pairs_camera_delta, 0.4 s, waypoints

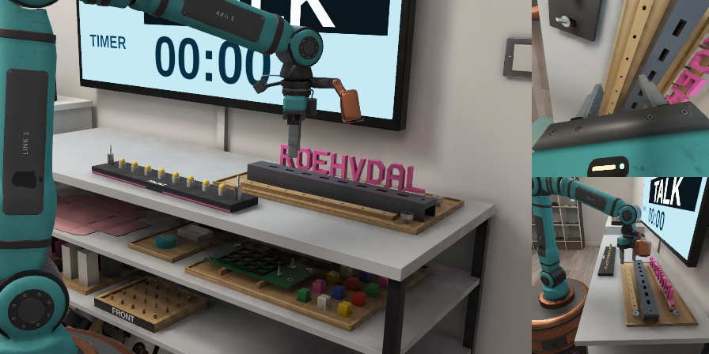R 63 -63 1404, -3 97 25, 12 -25 96, 64. Base. Camera 416, 3 -97 -25

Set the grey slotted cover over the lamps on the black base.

position x=+81 y=+9 z=+18 rotation rx=-0.9 ry=+28.5 rz=+7.3 grip=+9 | base forward=+0 left=+0 turn_left=+0.0
